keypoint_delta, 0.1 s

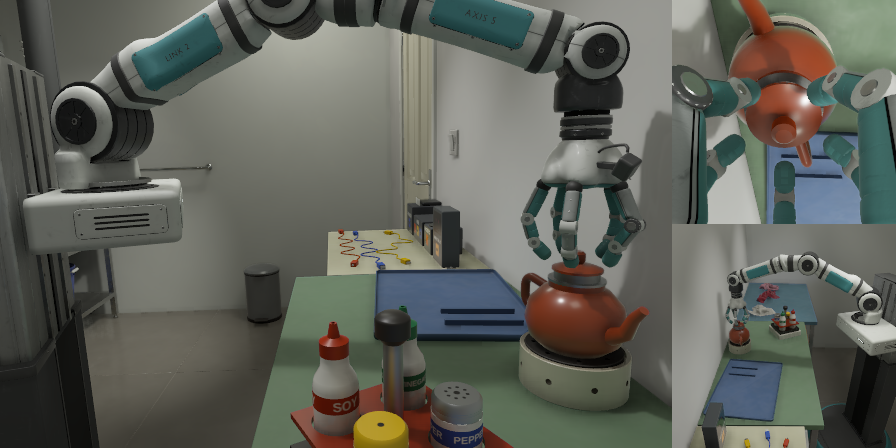R 323 152 598, 0 100 0, -55 0 84, 65, tips 0 -40 146, 38 -12 146, 24 33 146, -23 33 146, -38 -12 146. Base. Camera 348, -1 17 99, 100 4 0

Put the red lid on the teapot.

R499479500503501496498501504t500499500i501500500m500500500r499500500l500500500
